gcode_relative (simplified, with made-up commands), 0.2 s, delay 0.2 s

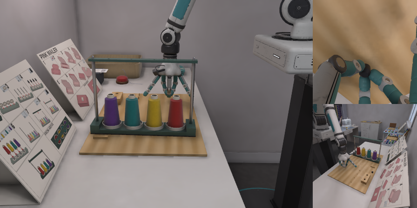R 491 -183 59, 0 0 -100, -6 -100 0, 11, tips 0 -14 146, 104 -34 137, 8 11 146, -8 11 147, -99 -32 141. Base. Camera 562 1058 471, -1 -94 -35, -100 1 1

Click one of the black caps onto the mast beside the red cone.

G91 G1 X-6.9 Y30.8 Z33.7 A0.0 B0.0 C0.0 S0.0
M100 (index) -2.2 0.6 1.8
